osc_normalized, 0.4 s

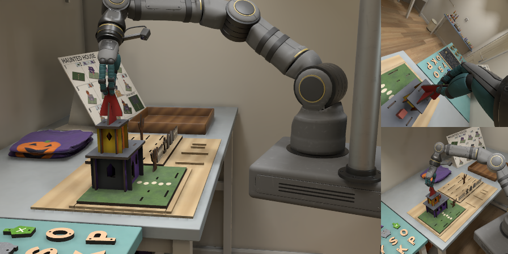R 477 274 246, 1 3 -100, -35 94 3, 0, tips 14 32 104, 18 45 105, 3 44 105. Base. Camera -150 1154 415, 42 -87 -23, -90 -43 -1

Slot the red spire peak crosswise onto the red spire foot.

[-0.001, -0.003, -0.072, 0.000, 0.000, 0.000, 0.99, -0.002, -0.007, 0.005, 0.001, 0.008, 0.001, 0.000, 0.000, 0.000, 0.000, 0.000, 0.000]
